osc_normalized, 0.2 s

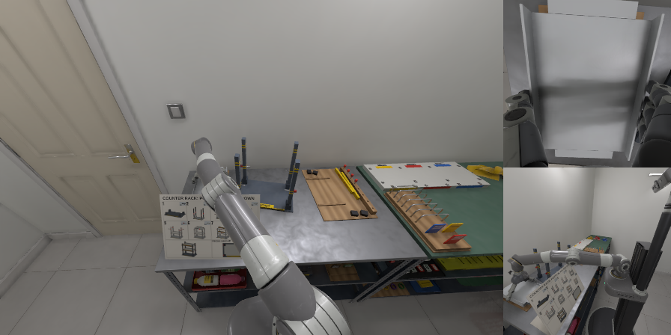R 833 213 61, 14 -2 -99, -17 -99 0, 152, tips 0 -104 168, 30 104 169, 0 104 169, -30 105 169. Base. Camera 23 138 807, 75 -17 -64, -22 -97 0

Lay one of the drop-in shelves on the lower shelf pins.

[0.000, 0.003, 0.026, 0.000, 0.000, 0.000, -1.00, 0.000, 0.009, 0.003, 0.000, -0.012, 0.004, 0.000, -0.007, 0.004, 0.000, -0.009, 0.003, 0.000, 0.000, 0.000]
